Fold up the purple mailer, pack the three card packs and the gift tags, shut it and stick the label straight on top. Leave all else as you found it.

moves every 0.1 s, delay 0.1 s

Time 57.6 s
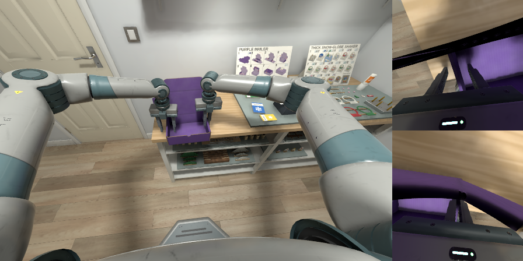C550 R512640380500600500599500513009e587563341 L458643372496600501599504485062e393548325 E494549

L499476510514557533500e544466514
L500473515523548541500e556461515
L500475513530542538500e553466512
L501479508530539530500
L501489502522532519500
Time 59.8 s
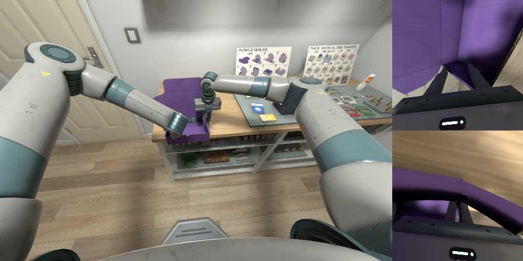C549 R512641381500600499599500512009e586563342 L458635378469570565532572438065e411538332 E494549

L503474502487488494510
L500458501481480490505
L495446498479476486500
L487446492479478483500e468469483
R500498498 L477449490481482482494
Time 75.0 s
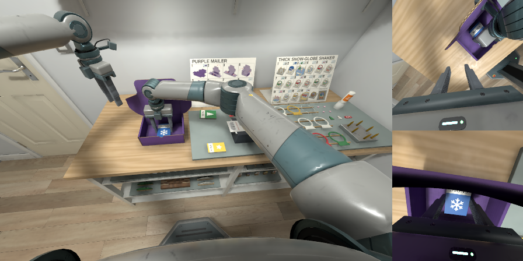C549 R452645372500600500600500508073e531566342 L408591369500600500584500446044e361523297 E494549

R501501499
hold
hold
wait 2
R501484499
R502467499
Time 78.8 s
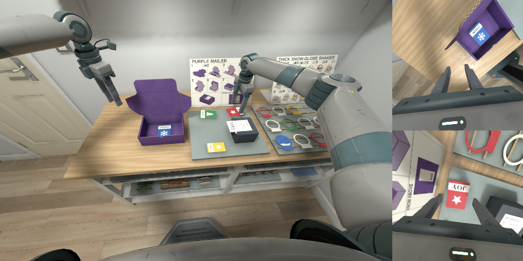C549 R561633411500600500523500403096e602558336 L408591369500600500584500446044e361524297 E494549

R499530499
R499529500
R499519500
R500510499
hold
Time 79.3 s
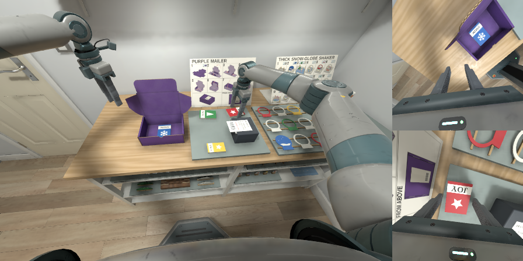C549 R561642411500600499522499402096e600564336 L408591369500600500584500446044e361524297 E494549

hold
hold
R500499499500500501474
hold
hold
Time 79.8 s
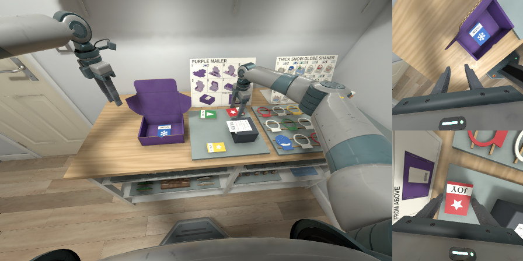C549 R561643411500600500522500402073e600564336 L408591369500600500584500446044e361524297 E494549

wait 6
R499499498
hold
hold
R500499499
hold
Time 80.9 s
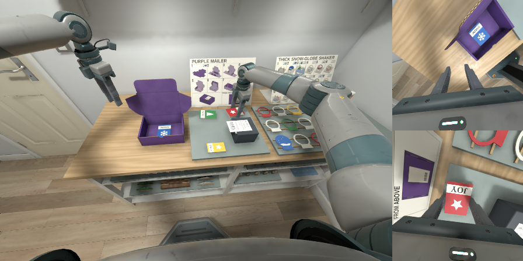C549 R561643411500600500522500402074e600564336 L408591369500600500584500446044e361524297 E494549

hold
R500485499e498492501
R499469498e500484501
R493452494501496500500e501475503
R484445487500490500500e501471502
R470454476500479500500e500477500
R458468466500468500500
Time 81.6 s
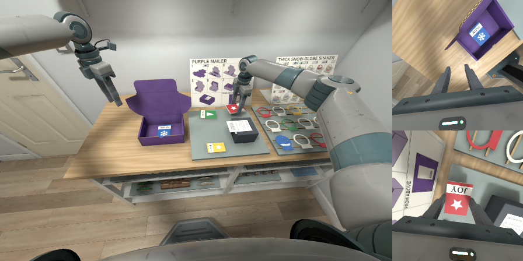C549 R558630409500600500528500404074e602555335 L408591369500600500584500446044e361524297 E494549

R445482454500459500500
R436490446499455500500
R427493440499454500500e483498508
R421494439499454500500e473496512
R418495443499453500500
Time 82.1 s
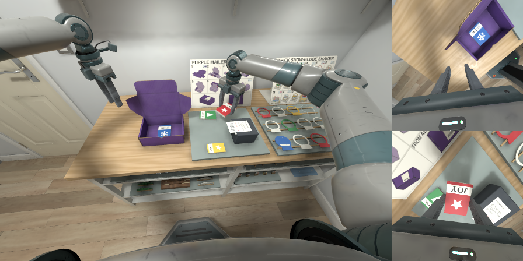C549 R538625394500600501569500428074e601555336 L408592369500600500584500446044e361524297 E494549

R417496449499454500500
R417497460499461500500
R416499470499469501500
R414500480500477501500e425502517
R410500486500481501500e419501513
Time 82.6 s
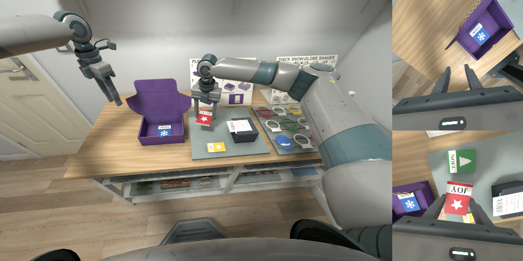C549 R506622375501600500597499477074e584553342 L408591369500600500584500446044e361524297 E494549

R408499491501484501500e413499509
R408499493501485501500e410500504
R414500496501486501500
R423504497501487501500
R438524499
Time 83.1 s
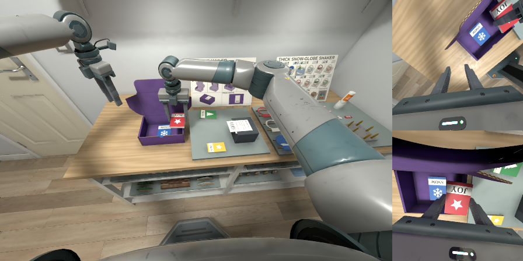C549 R467622372501600499600499503074e545553345 L408591369500600500584500446044e361523297 E494549

R455545499
R473555499
R488551500e480530494
R497537500
R501523500500500500500
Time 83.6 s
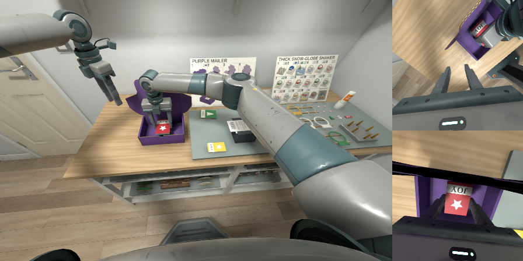C549 R452639371500600500600500508074e532563342 L408591369500600500584500446044e362523297 E494549

R501512499
R501504499500500500515
hold
hold
hold
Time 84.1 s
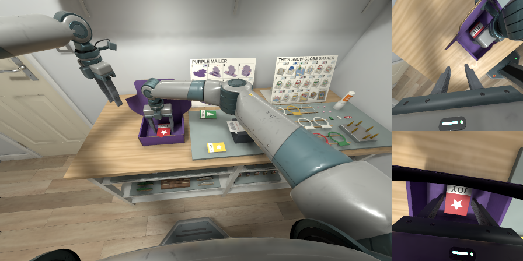C549 R452644372500600500600500508089e531565342 L408592369500600500584500446044e361524297 E494549

hold
hold
hold
hold
R502499500
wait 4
R501483499
R502466499
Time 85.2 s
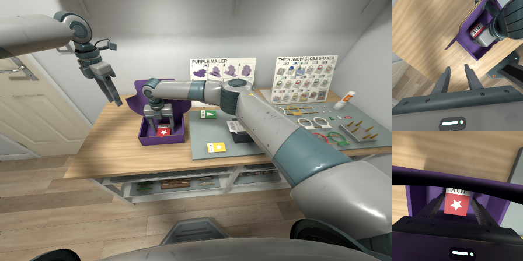C549 R452644372500600500600500508089e532565342 L408592369500600500584500446044e361524297 E494549

R507445498500502500500
R516435495500506500500e517465506
R536445487500519500500e539468509
R558462478500532500503e563477510
R581479468500543500500e586489508
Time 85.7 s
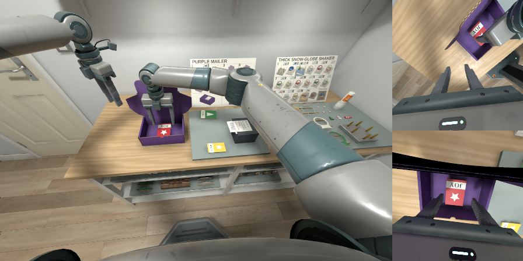C549 R458624370500600500600500498089e543554345 L408592369500600500584500446044e362524297 E494549

R595488462499548500500e598496503
R593493462499550500500e595499496
R582496468499550500505e580500492
R562498492499548499500e557501492
R547500520498547499500e537501494
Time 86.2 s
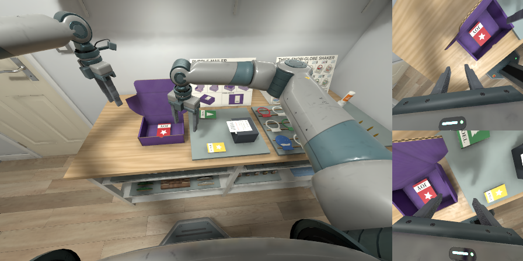C549 R490620358499600501579501439097e577552344 L408591369500600500584500446044e361524297 E494549

R538501558498545499500e518502496
R537501586499545500500e505502499
R537501602500544500500e491501502
R537501603501542500500
R534507587501538500500
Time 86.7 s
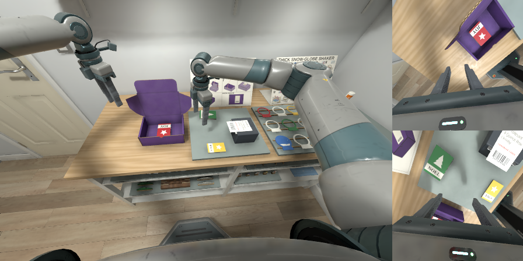C549 R504620379500600499535499406097e581552343 L408592369500600500584500446044e361524297 E494549

R530516565501532500500
R523529540502521500500
R517538521502511499500
R510533509502504499500
hold
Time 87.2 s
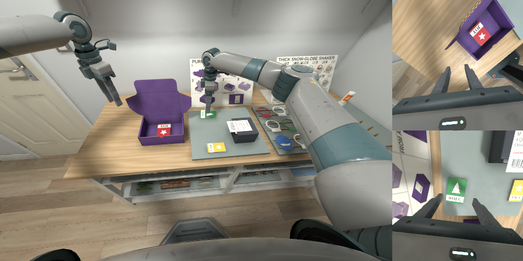C549 R515629405500600499495499400097e575558344 L408591369500600500584500446044e361524297 E494549

R502508500
hold
hold
hold
R501511500
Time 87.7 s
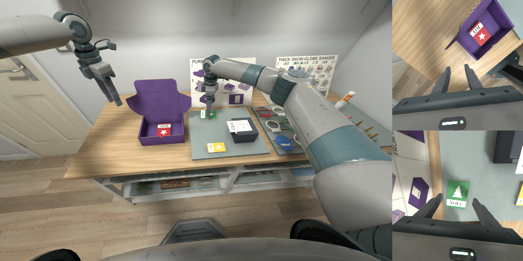C549 R516633405500600500494500400097e576559344 L408591369500600500584500446044e361524297 E494549

R500523500e493511500
R500530499
R500528499
R501519499
hold
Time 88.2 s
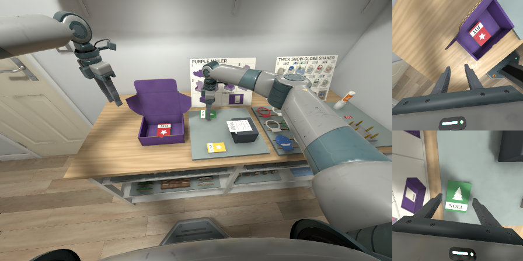C549 R516641405500600500494500400097e574564344 L408592369500600500584500446044e361524297 E494549

R501503499
hold
R500499499500499500474
hold
hold
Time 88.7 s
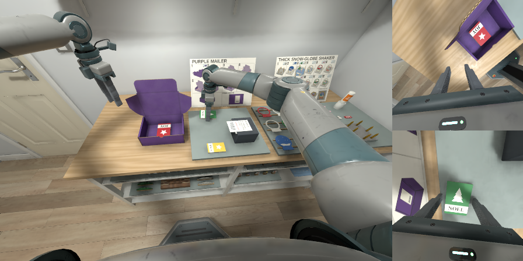C549 R516643405500600500495500400073e574564344 L408591369500600500584500446044e361524297 E494549

hold
hold
R501499499500500501497
hold
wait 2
R501484498
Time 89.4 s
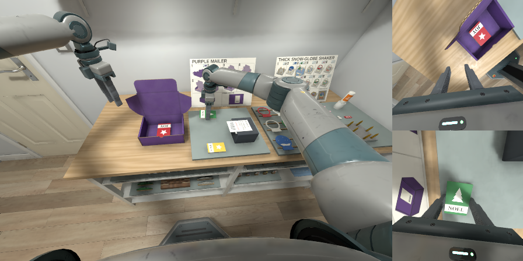C549 R516643405500600500495500400074e574564344 L408591369500600500584500446044e361524297 E494549

R500468497
R493451492500496500500
R485445482500489500500
R476454460500477500500e505475500 Le502502503
R469467438500465500500e510481499
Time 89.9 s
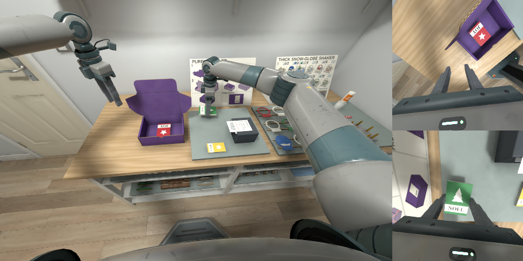C549 R513630403500600500501500400074e576557344 L408591369500600500584500446044e361524297 E494549

R465481417500457499500e512487498
R462489407499453500500
R461493415499452500500
R461496433498452500500
R456498460498452500500
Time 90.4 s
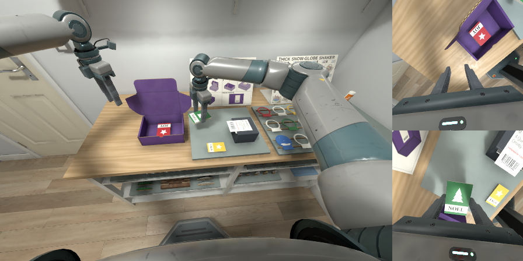C549 R500622376500600501550501413074e580552343 L408591369500600500584500446044e361524297 E494549

R449499483499452500500
R438500501499452500500e435501507
R428500510500452500500e425499504
R423500513500452500500e417498500
R423503513501454501500
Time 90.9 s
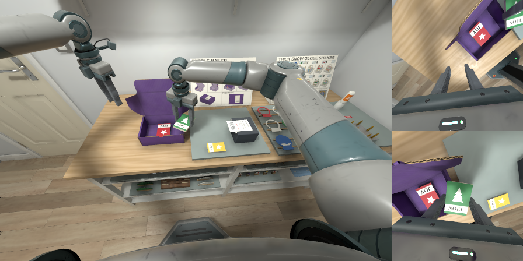C549 R476623368501600499595499468074e554553346 L408591369500600500584500446044e361524297 E494549

R433519510501464501500
R445536506502476501500
R465546502501487501500
R481545501
R494534500501498501500
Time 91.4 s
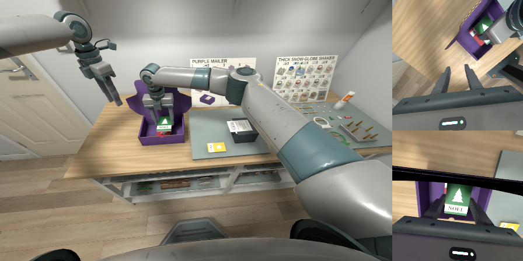C549 R454631371501600499600499507074e534558343 L408591369500600500584500446044e362524297 E494549

R499523500
hold
R501504499501500500515
R501500499
hold
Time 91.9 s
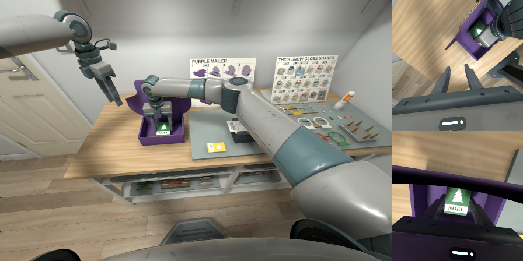C549 R452641372500600500600500509088e532564342 L408591369500600500584500446044e361524297 E494549

hold
R501499499
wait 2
R501484499e499491500
R502468499e500480502
R508451498
